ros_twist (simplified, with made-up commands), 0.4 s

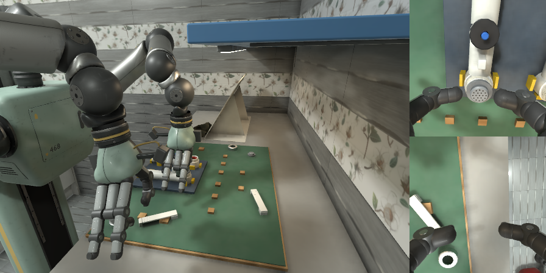R 490 -236 109, 21 -7 -98, 0 -100 7, 44, tips 0 -32 129, 23 103 129, 0 30 131, -23 98 133. L 503 11 60, 0 1 -100, 0 100 1, 32, tips 0 26 129, 23 -102 130, 0 -24 131, -23 -102 129. Base. Camera 684 -533 397, -20 91 -37, 98 20 -2

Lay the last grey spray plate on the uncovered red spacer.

right_twist: {linear: {x: -0.139, y: 0.084, z: -0.086}, angular: {x: -0.05, y: 0.34, z: 1.10}}
right_gripper: {position: 0.044}
right_thumb: {thumb_x: 0.000, thumb_y: 0.000, thumb_z: 0.000}
right_index: {index_x: 0.000, index_y: 0.000, index_z: 0.000}
right_middle: {middle_x: 0.000, middle_y: 0.000, middle_z: 0.000}
right_ring: {ring_x: 0.000, ring_y: 0.000, ring_z: 0.000}
left_twist: {linear: {x: 0.044, y: 0.052, z: 0.073}, angular: {x: 0.04, y: -0.13, z: -1.11}}
left_gripper: {position: 0.037}
left_thumb: {thumb_x: 0.000, thumb_y: 0.003, thumb_z: 0.000}
left_index: {index_x: 0.000, index_y: 0.000, index_z: 0.000}
left_middle: {middle_x: 0.000, middle_y: -0.004, middle_z: 0.000}
left_ring: {ring_x: 0.000, ring_y: 0.000, ring_z: 0.000}
cmd_vel: {linear: {x: 0.000, y: 0.000}, angular: {z: 0.000}}
